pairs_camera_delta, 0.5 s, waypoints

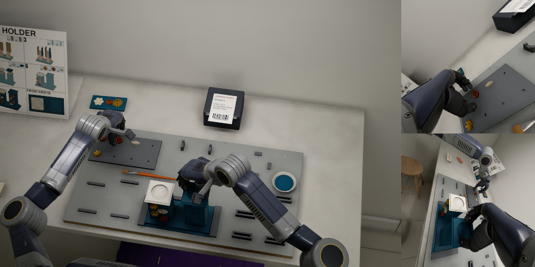R -16 156 1656, 2 58 81, -76 -52 39, 43, tips 15 18 125, 24 75 125, 6 76 125, -10 40 66, -21 39 59. L -264 8 1907, -2 55 84, -23 81 -53, 34, tips 15 -22 125, 24 -71 126, 6 -71 125, -10 -40 66, -21 -39 60. Base. Camera 1621, -2 -58 -81

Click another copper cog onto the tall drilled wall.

R: position x=+2 y=+7 z=+6 rotation rx=-0.4 ry=+0.1 rz=+0.1 grip=+1 thumb thumb_x=+1 thumb_y=-1 thumb_z=+0 index index_x=+0 index_y=+0 index_z=+1 middle middle_x=+0 middle_y=-1 middle_z=+0 ring ring_x=+0 ring_y=+0 ring_z=+0 little little_x=+0 little_y=+0 little_z=+0 | L: position x=+4 y=-9 z=+13 rotation rx=-2.7 ry=+0.0 rz=-3.3 index index_x=+0 index_y=+0 index_z=+0 middle middle_x=+0 middle_y=+0 middle_z=+0 ring ring_x=+0 ring_y=-1 ring_z=+0 little little_x=+1 little_y=+0 little_z=+0 | base forward=+0 left=+0 turn_left=+0.0
